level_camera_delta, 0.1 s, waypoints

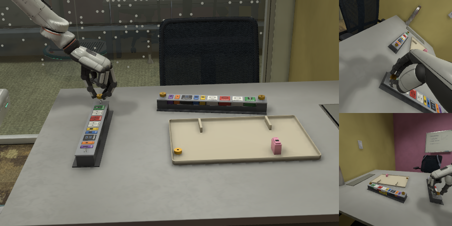R -276 656 1641, 0 100 0, 100 0 1, 16, tips 21 47 176, 34 84 178, 9 85 178, -15 60 80, -31 59 72. Base. Camera 741, -1 41 91, 100 2 0

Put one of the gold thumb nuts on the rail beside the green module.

R501499501500501500486t501513497i499494498m499494498r500500500l501500500 B500500500
